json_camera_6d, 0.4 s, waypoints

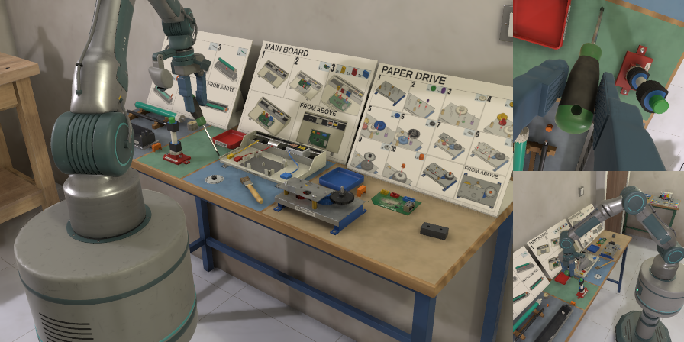R -192 -188 1699, 10 90 43, -67 38 -64, 31. Base. Camera 741, -6 -89 -46
{"arm": {"position": [-0.192, -0.188, 1.699], "rotation": [0.739, 0.222, -0.637, -0.667, 0.376, -0.643], "gripper": 0.031}, "base": [0.000, 0.000, 0.000]}

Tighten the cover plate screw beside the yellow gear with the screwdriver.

{"arm": {"position": [-0.179, -0.184, 1.686], "rotation": [0.736, 0.460, -0.496, -0.668, 0.376, -0.642], "gripper": 0.018}, "base": [0.000, 0.000, 0.000]}
